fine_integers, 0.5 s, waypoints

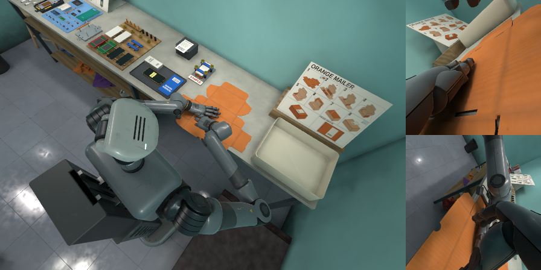R 452 40 876, 38 6 -92, -17 99 0, 96, tips 17 -13 122, 29 106 123, 6 107 125, -18 107 121. L 549 140 753, 25 -27 -93, -62 69 -37, 29, tips 58 -103 74, 33 -144 95, 6 -154 100, -22 -147 94. Base. Camera 40 -229 1775, 37 25 -89, 71 -70 10
45180,4019,87620,-2314,27378,399,9600,1688,-1274,12192,2906,10603,12347,560,10706,12459,-1798,10687,12105,54876,13957,75278,-10633,27560,-5248,2936,5827,-10306,7423,3346,-14371,9504,560,-15413,9970,-2215,-14659,9411,0,0,0

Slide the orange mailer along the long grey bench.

45177,4016,87637,-2314,27379,400,9600,1682,-1267,12195,2905,10593,12351,560,10697,12462,-1797,10676,12109,49460,13285,74821,-9986,28070,-4936,1346,5805,-10355,7440,3245,-13867,10019,560,-14843,10655,-2203,-14466,9576,17,0,5
